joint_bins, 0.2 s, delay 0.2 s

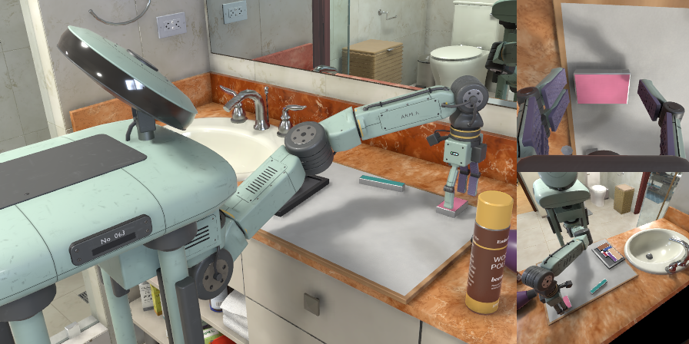R joints -6 116 91 50 -111 -105 38, 812 -227 54, 0 0 -100, -99 -10 0, 81. Torso joints 561. Base. Camera -269 -825 673, 57 71 -42, 76 -65 -6

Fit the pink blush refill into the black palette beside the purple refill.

126 127 128 131 129 130 126 145 128 128 128 128
